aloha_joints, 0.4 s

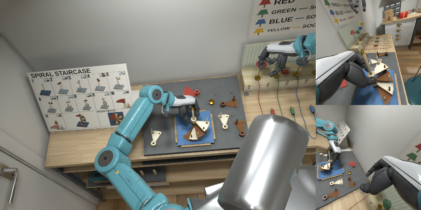R joints 104 65 -79 108 101 -63 26, 501 -213 1082, -14 31 -94, 91 42 0, 16, tips 15 25 124, 16 69 125, 7 43 74. L joints 76 33 -72 83 108 -68 -21, 484 69 910, -41 -15 -90, -36 93 1, 7, tips 16 -31 124, 15 -60 126, 7 -45 63. Torso joints 271. Base. Camera -28 191 1953, 51 0 -86, -24 -96 -14
[1.335, 0.578, -1.252, 1.441, 1.880, -1.185, -0.362, 0.07, 0.016, -0.031, 0.124, 0.015, -0.060, 0.126, 0.007, -0.045, 0.063, 1.819, 1.127, -1.379, 1.891, 1.757, -1.096, 0.456, 0.17, 0.015, 0.025, 0.124, 0.016, 0.069, 0.125, 0.007, 0.043, 0.074, 0.271, 0.000, 0.000, 0.000]

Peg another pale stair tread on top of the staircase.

[1.324, 0.600, -1.281, 1.469, 1.865, -1.121, -0.325, 0.00, 0.018, -0.046, 0.120, 0.019, -0.045, 0.120, 0.007, -0.045, 0.063, 1.818, 1.128, -1.380, 1.892, 1.757, -1.095, 0.455, 0.17, 0.016, 0.025, 0.124, 0.016, 0.069, 0.125, 0.007, 0.044, 0.074, 0.272, 0.000, 0.000, 0.000]
